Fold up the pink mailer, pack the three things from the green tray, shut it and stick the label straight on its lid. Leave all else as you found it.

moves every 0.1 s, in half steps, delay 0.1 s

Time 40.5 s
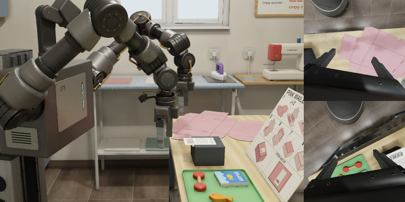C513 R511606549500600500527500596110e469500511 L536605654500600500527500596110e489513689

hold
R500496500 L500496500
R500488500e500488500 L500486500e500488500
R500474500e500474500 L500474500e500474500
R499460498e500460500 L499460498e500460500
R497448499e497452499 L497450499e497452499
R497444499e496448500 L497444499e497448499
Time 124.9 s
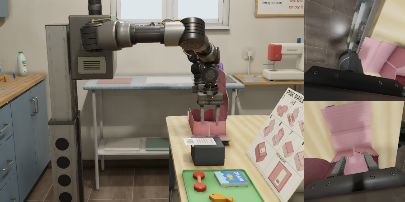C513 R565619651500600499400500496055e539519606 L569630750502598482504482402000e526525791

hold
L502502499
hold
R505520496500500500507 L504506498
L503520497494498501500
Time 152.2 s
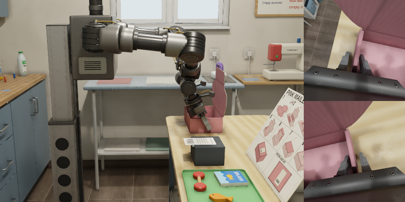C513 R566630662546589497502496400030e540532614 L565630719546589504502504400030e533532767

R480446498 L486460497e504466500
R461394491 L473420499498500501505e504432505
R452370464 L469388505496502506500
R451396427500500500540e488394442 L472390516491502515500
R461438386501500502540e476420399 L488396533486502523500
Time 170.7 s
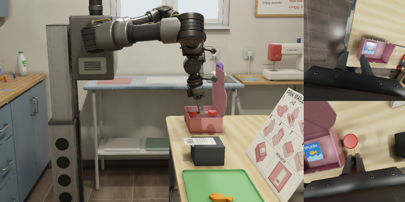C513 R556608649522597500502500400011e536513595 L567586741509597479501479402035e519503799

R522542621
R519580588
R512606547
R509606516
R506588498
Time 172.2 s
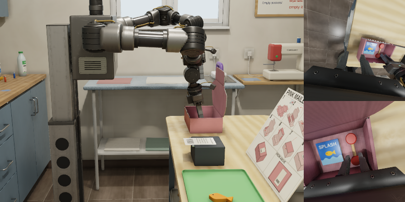C513 R558619675523597501503500400025e540525620 L567586741509597479501479402035e519503799

R483454381498502501539e484442393
R488486357500506500500e477478371
R490494352500510500500
R489498354499512498500
R484498359499512498500
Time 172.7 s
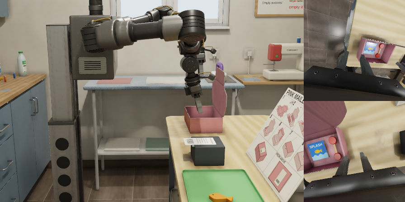C513 R554607648524597500500500400042e536511595 L567586741509597479501479402035e519503799

R480498358498510496500
R477498357498510496500
R478500355498510496500e416504377
R477500357499512498500e405504382
R477500357499512498500e396506390
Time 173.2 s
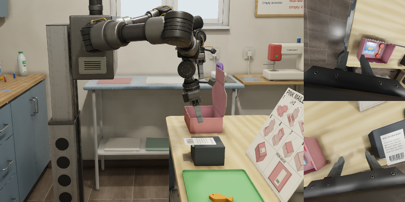C513 R550607614527596497491500400064e520512563 L567586741509597479501479402035e519503799

R475500358499512498500
R476498360498510496500
R475500358498510496500
R479502356498512496500
R482504357498512496500
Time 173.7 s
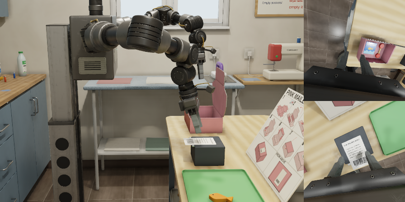C513 R544606580528596494482500402064e492516538 L567586741509597479501479402035e519503799

R486506358498512496500
R490508356498510496500
R493510357498510496500
R494512356498512496500
R494512356498512496500
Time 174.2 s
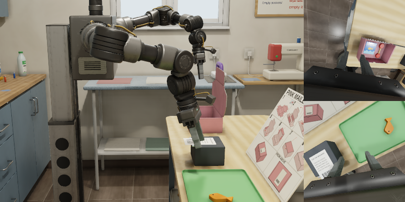C513 R541608549530595492474500404064e467522528 L566586741509597479501479402035e519503799

R497510357498512496500
R495510358498510496500
R497510366498510496500
R498506409
R500502461
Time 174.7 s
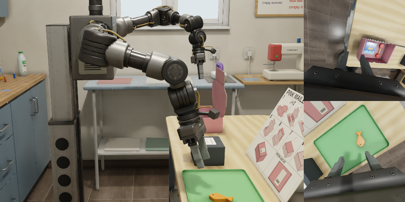C513 R540611511531594488464500407064e460525527 L567586741509597479501479402035e519503799

hold
R501498502497502499500
hold
hold
hold
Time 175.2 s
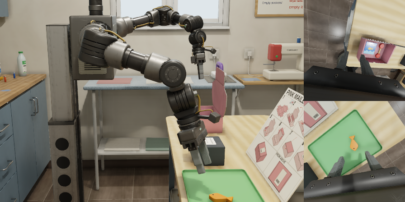C513 R540611506532594487463500407064e461525527 L567586741509597479501479402035e519503799

R514534496500498500500
R526568491500496500500
R536592487500494500500
R536590487
R528576490
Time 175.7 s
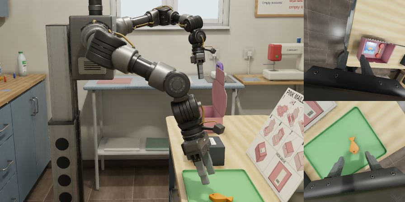C513 R544621505532594488465500406064e469527529 L566586741509597479501479402035e519503799

R521558493
R509532496
hold
R500500500500500500500
R500500500500500500492
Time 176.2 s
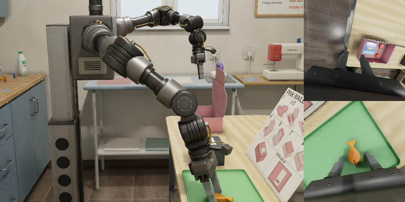C513 R548634503533594488465500406064e478532532 L567586741509597479501479402035e519503799

hold
hold
R500500500500500500492
hold
R499498503500500500492
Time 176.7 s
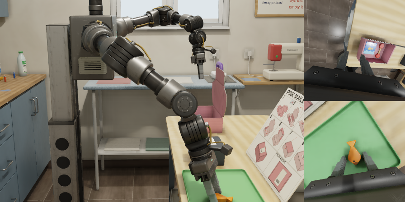C513 R548634503533594488465500406051e478532532 L567586741509597479501479402035e519503799

hold
R500500500500500500492
hold
R500500500500500500492
hold
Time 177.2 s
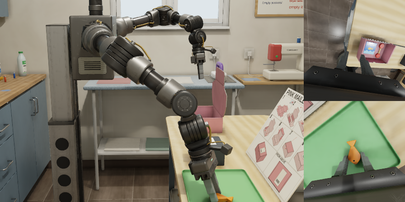C513 R548634503533594488465500406038e478532532 L566586741509597479501479402035e519503799

R500500500500500500492
R500494500
R500462500
R500430500
R500436500
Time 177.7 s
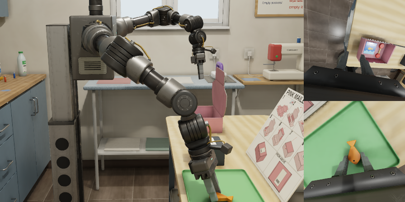C513 R548632503532594488465500406037e477531531 L567586741509597479501479402035e519503799

hold
R500496500
hold
hold
hold
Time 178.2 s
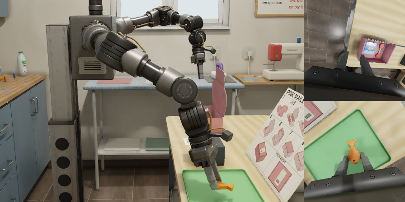C513 R548624503533594488465500406037e474528530 L567586741509597479501479402035e519503799

hold
R496496502
hold
hold
hold
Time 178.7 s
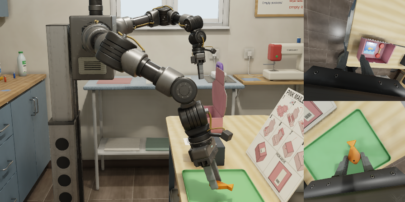C513 R548623503533594488465500406037e474528530 L567586741509597479501479402035e519503799

R501458532
R501420567500498500500
R502414606500494500500
R502442626501490502500
R506470639501488502500
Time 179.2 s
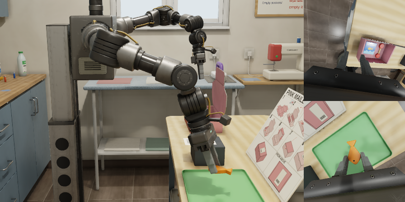C513 R548613513533594488467500406037e468525528 L567586741509597479501479402035e519503799

R510482639501488502500e522486506 Le500500500
R509488642501488502500e537486510
R508486645502488499500e550482515
R505488646502488499500e558486518
R506488644500488500500
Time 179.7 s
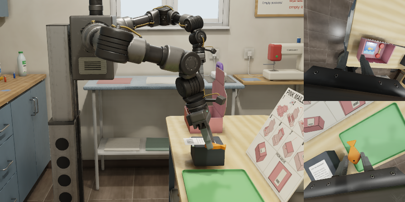C513 R550608547533594491476499403037e474522530 L567586741509597479501479402035e519503799

R507494643501490502500
R507498643501490502500
R506502644501488502500
R506500644500488500500e606486568
R506502644502488499500e612486582
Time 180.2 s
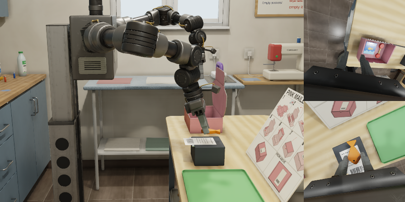C513 R551606581534594494485499401037e494519539 L567586741509597479501479402035e519503799

R506502644500488500500e610488594
R506502644500488500500e607488606
R506502644500488500500
R507502643500490500500
R507502641501490502500
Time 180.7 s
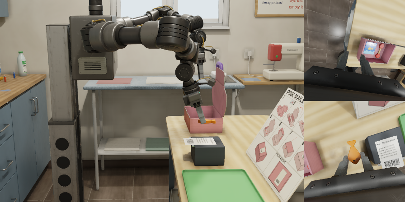C513 R553607615535594498494500400037e520516563 L567586741509597479501479402035e519503799

R511502641502490499500
R513502640502490499500e558492638
R518502643e549478653
R519500640500496500500e536478654
R520502642e524492646
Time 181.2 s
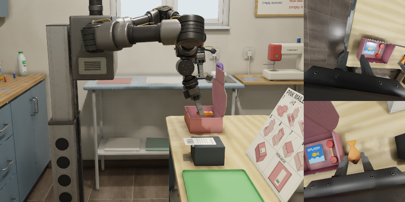C513 R555607649535594501502500400037e536515596 L567586741509597479501479402035e519503799

R520502642
R519502640
R518506638
R517532624
R516562602
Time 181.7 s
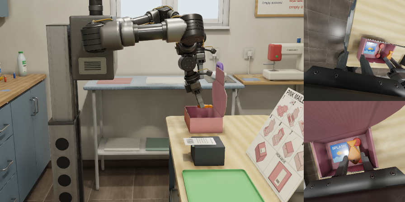C513 R560608683534594501502500400037e539516629 L567586741509597479501479402035e519503799

R513588560
R510592524
R506578498
R502558495502500499514
R500532496
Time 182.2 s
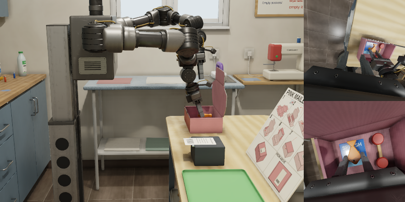C513 R563626698534594501502500400037e537530644 L567586741509597479501479402035e519503799

hold
hold
R499490498
R486444497
R473394492500500500492
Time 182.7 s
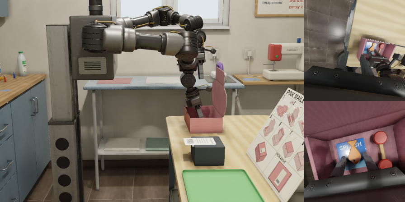C513 R563630697534594501502500400051e537533644 L567586741509597479501479402035e519503799

R469364474500498500500e508384468
R473368448498492501500e506376443 L498496501501506497500
R485390415495464504492e505390400 L501484497504534494500
R494416391491432508492e501418351 L508472492505566491500
R501428376490412511500e492442320 L519472483509588490500
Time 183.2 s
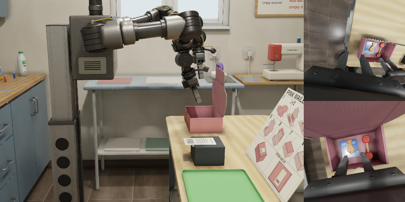C513 R558605691535594502506500400037e538510633 L566586741510597479498479402035e519502799

R502432373490406511500e477458322 L528480475508592488500
R503432377490406511500e464460332 L531488471508594488500
R511434384490406511500e455456360 L532490473506594489500
R543442409490406511500 L533494475508594488500
R581454435490406511500 L535496474508592488500
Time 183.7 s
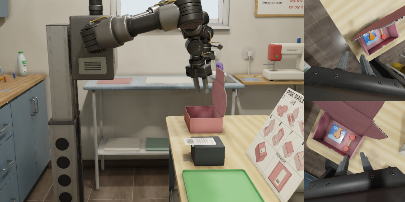C513 R558586660519597515575495434035e533498594 L573580736503598481427489433035e523495787

R610470467490408513500 L536496473508590488500
R619486492491414510500 L534498477506584489500
R589492505494438507500 L524500485503560492500
R543496508
hold
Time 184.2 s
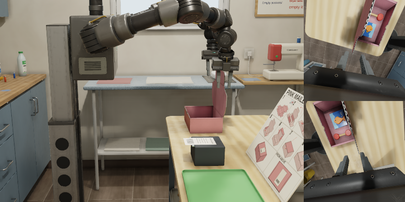C513 R581580652499599515600501499035e534494603 L580580730499599485400499495035e527491771

hold
L497498497500500500500
hold
L503502501
R501500502
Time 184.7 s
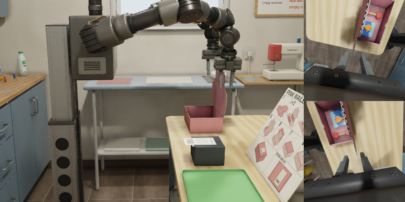C513 R581579652499599515600501502035e534494605 L580579730500599485400499498035e527491770

hold
L496496500
hold
hold
hold
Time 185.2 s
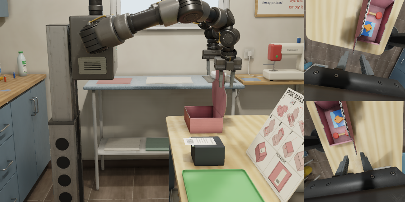C513 R582579652499599514600501502035e534494605 L580579730499599485400499498035e527491770

R502530506502500504495 L501530497499498503495
R506558508501502506500 L501558493499494507500
R507570510501504508500 L502570490500494509500
R508556509501504506495 L505556491499494507495
R504532505500502504500 L502532495500496504500
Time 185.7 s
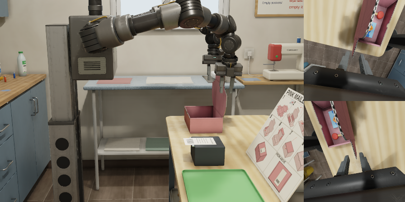C513 R582586653496599515600504501030e536500608 L580586729497599485400496495030e529497768

R499512503501500502495 L497512499501498502495
hold
R497498499500500500495 L496498502499500498495
hold
R502500499500500500495 L502502499500500500495
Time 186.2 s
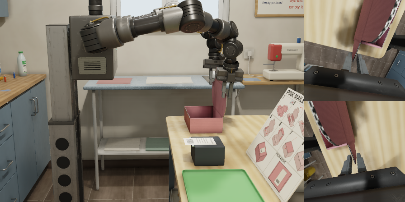C513 R583591654494599515600506500015e537503610 L580591728495599484400494494015e530500767

L502500499
R498500501500500500497 L500498500500500500497
L498498501
R498500501500500500497 L498500501500500500497
hold
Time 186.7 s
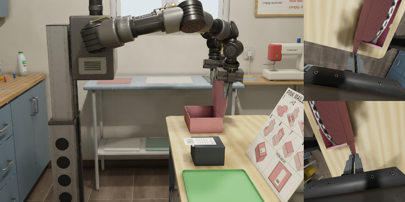C513 R583592654493599515600507500005e537503610 L581591728495599484400494493005e530500767

R498500501500504500500 L497500499500496500500
R490498502497528499500 L490500498502472499500
R480498504496554500500 L479500496503446501500
R473498507496572500505 L473498492504428500505
R472498510496576500500 L473498488504424500500
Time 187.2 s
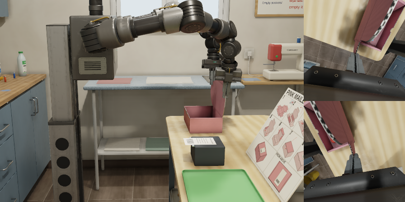C513 R581591654497599515598506484002e537503607 L579591728498599485403494477002e530500770

R473498514496578502500 L475498483504424500500
R475498517496576502500 L477498482503424501500e500502504
R478498520496576502500 L480498478504424500500e502502495
R479498522496576500500 L481500476504424500500e505506487
R475502524497574493500e502492514 L475502474504426494500e504510489
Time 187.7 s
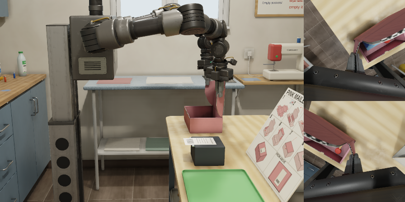C513 R575591657505599511570504429002e537506603 L573591725506599490435496424002e529501775

R469506524498574486500e500484515 L470506472501426487500e503510492
R465510526500572480500e501490517 L468510472500428480500
R465512526504568479500e504504520 L467514473497432477500
R463520520506554469500e505506522 L464522478495446469500
R457530512507536460500e504498529 L459532485496464460500e506510478
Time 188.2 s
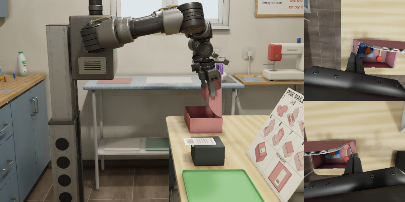C513 R568592663521598502517499401002e537505607 L567592719522598499490501401002e530504772

R451542504505518452500e506508543 L453544492496482451500e508508459
R450552500504506448500e507516577 L451552497498494446500e515520430
R455560498502502445500e507524626 L456560499502500445500e519530387
R464560498502500449500e494532677 L463560501502500449500e513538333
R478542499502498464500e488530647 L478542499502500464500e503530357
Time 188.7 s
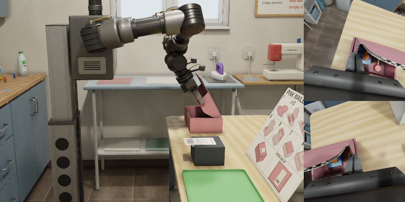C513 R558602665559581501500501400003e539507622 L556602716559581502506498400002e533507759

R491520500 Le498518420
L499504498501500497500
hold
R500502500500500500500
L500500500
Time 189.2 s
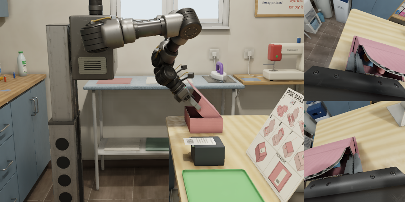C513 R555607665571570502501502400002e537510641 L553607716571570502506497400002e534512741

hold
hold
R500502500500500500518
hold
hold
hold
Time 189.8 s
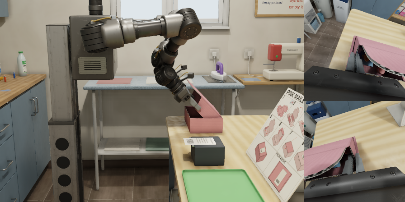C513 R555607665571570502501502400016e537511641 L553607716571570502505498400002e534512740

hold
hold
R493494499498500501500
R480482500496498500500e485468541
R470470500494496501500e473454564
R462464499e473456559
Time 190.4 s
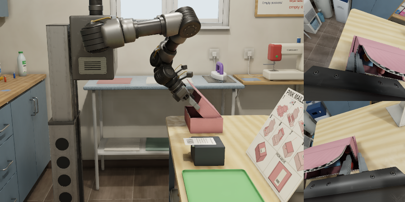C513 R553605665571571502502501400020e536509644 L553607716571570502506498400002e534511741

R470466491498496501500e489476516
R487476475503490503500
R502484460508484503500
R509490450511480504500
R507490451511480504500
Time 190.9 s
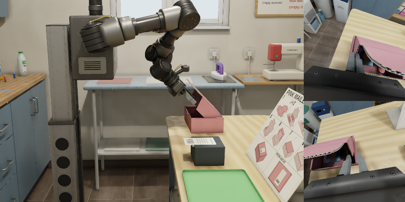C513 R549599660569572509510502401020e535502642 L553607716571570503506498400002e534511741

R505490456511480504540
R509490470512478503540
R520490480512478503540
R529488485512476503540
R530488489512476503540
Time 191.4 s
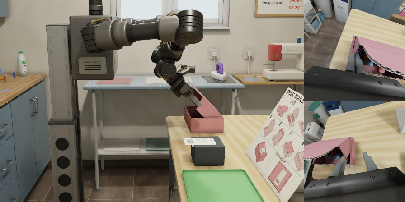C513 R552597652564573526526511404058e534512589 L553607716571570503506498400002e534511741

R529486492512476503534
R527486493514476503500
R527488493514476503500
R537490495517470504500
R561488504523454508500
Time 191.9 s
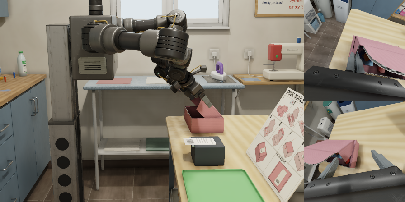C513 R558594649555571544543521412100e517526558 L553607716571570503506498400002e534511741

R582484513531438511500
R577490541540426513500
R556500574543420514500
R524516601535432511500
R504522609525454507500
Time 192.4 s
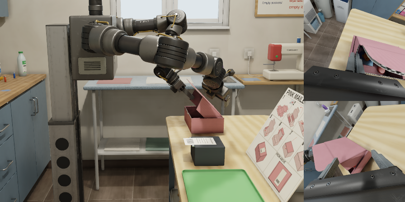C513 R573593658513557581577546456100e517532559 L553607716571570503506498400002e534511741

R488530592512476503500
R485532565
R490524533
hold
hold
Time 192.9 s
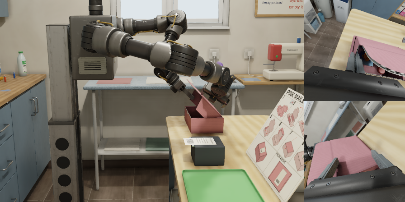C513 R572599675499550587582550472100e526540574 L553607716571570503506498400002e534512740

R498502501500500500500
hold
R498502501
L500500500500500500518
hold
hold
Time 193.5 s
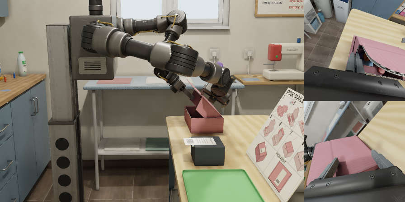C513 R571599675499549587582551472099e526540574 L553607716571570503506498400002e534512740

hold
hold
hold
L496494502501502502500e497488493
L487484506504508500500e493468479
L475472507507512501500e485450461
